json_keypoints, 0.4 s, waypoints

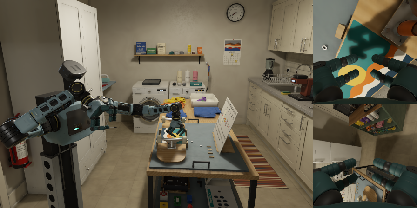R 540 -228 392, 79 0 -61, -57 -36 -74, 30, tips 19 -23 109, 19 23 109, -19 23 109, -19 -23 109. L 541 464 74, 1 0 -100, -61 -79 -1, 24, tips 19 20 109, 19 -20 109, -19 -20 109, -19 20 109. Base. Camera 1137 -947 738, -45 85 -26, 88 47 -1
{"right": {"points": [445.0, -228.0, 465.2, 554.3, -218.8, 410.4, 525.9, -237.0, 373.6], "thumb": [18.6, -22.9, 108.8], "index": [18.6, 23.3, 109.1], "middle": [-18.6, 23.2, 109.2], "ring": [-18.6, -23.0, 108.9]}, "left": {"points": [540.1, 463.8, 194.3, 527.3, 446.6, 74.2, 554.3, 481.6, 74.4], "thumb": [18.6, 20.1, 109.2], "index": [18.6, -20.4, 109.3], "middle": [-18.6, -19.8, 109.0], "ring": [-18.6, 20.1, 109.2]}, "base": [0.0, 0.0, 0.000]}

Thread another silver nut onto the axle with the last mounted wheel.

{"right": {"points": [446.1, -227.3, 464.9, 555.4, -218.0, 410.2, 526.8, -236.3, 373.1], "thumb": [18.6, -22.8, 108.4], "index": [18.6, 23.2, 109.2], "middle": [-18.6, 23.5, 109.8], "ring": [-18.6, -23.3, 109.0]}, "left": {"points": [541.0, 464.3, 193.5, 528.0, 446.7, 73.4, 555.3, 482.2, 73.6], "thumb": [18.6, 20.5, 109.3], "index": [18.6, -20.5, 109.4], "middle": [-18.6, -19.5, 109.0], "ring": [-18.6, 19.6, 109.1]}, "base": [91.8, 37.1, 0.000]}
